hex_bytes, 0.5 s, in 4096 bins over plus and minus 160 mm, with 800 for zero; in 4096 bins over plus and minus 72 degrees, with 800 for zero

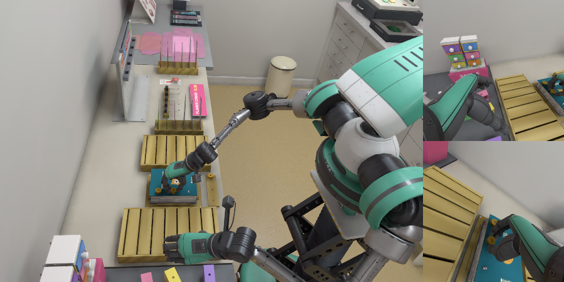R -57 966 824, 0 100 0, -99 0 10, 13, tips 13 34 124, 23 63 125, 6 61 124, -10 42 56, -22 41 51. L 7 830 526, -10 83 55, 99 1 16, 96, tips 15 12 123, 21 -106 124, 4 -106 125, -13 -107 122, -28 -104 102. Base. Camera 1001, 6 65 75, 100 -9 0

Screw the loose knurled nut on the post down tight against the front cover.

8077FA7FF801807ABFFFD800800800800800800800800800800800800800800800800800800800800800000800800800800800800800800800800800800800800800800800800
